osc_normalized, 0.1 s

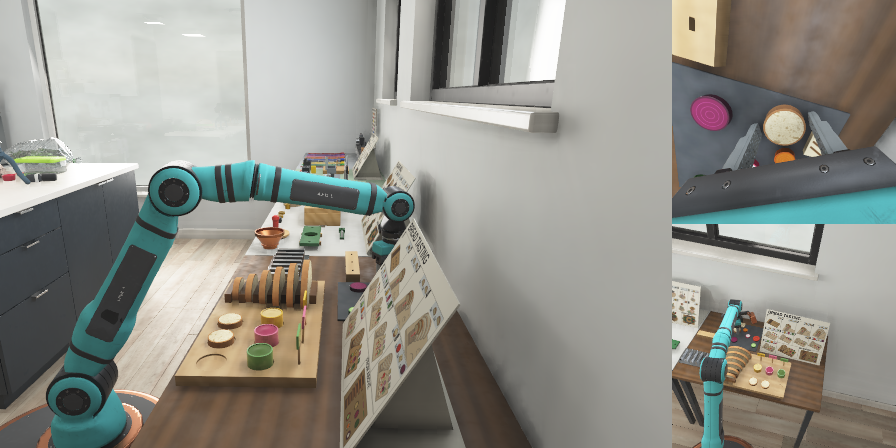R 876 -169 23, 0 0 -100, 99 15 0, 66. Base. Camera 318 -1196 520, 34 90 -27, 94 -35 1

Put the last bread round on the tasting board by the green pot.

[-0.002, 0.001, 0.002, 0.000, 0.000, 0.000, 0.10, 0.000, 0.000, 0.000]
